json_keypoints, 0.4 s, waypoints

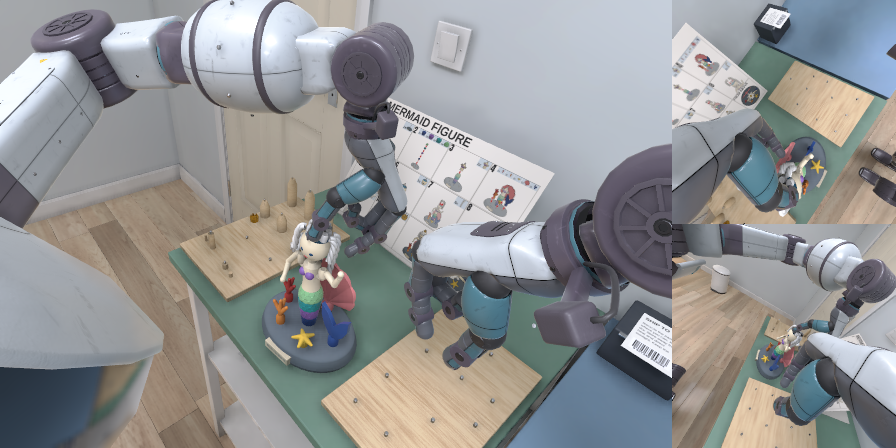R 516 -59 273, 0 -2 -100, 19 98 -2, 8, tips 21 38 153, 23 78 155, 9 54 92. L 586 165 218, -52 23 -82, -75 34 57, 33, tips 20 -19 153, 22 -91 155, 9 -54 93. Camera 239 -167 609, 57 56 -60, 74 -67 8
{"right": {"points": [516.3, -56.9, 392.7, 513.6, -72.7, 272.9, 518.9, -45.7, 272.4], "thumb": [21.3, 38.4, 153.0], "index": [23.3, 78.4, 155.1], "middle": [8.9, 54.3, 92.4]}, "left": {"points": [647.7, 137.2, 316.9, 565.7, 174.0, 233.0, 605.9, 156.1, 202.8], "thumb": [20.2, -18.9, 153.3], "index": [21.9, -91.0, 154.6], "middle": [8.7, -54.2, 92.9]}}

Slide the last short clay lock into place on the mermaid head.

{"right": {"points": [517.8, -56.0, 391.9, 514.9, -71.9, 272.2, 520.2, -44.7, 271.6], "thumb": [21.3, 38.3, 153.0], "index": [23.2, 78.5, 155.1], "middle": [8.9, 54.3, 92.5]}, "left": {"points": [648.0, 139.5, 301.5, 570.5, 173.2, 213.8, 602.4, 159.0, 190.2], "thumb": [22.2, -33.6, 152.6], "index": [21.8, -91.2, 154.5], "middle": [8.7, -54.7, 92.7]}}
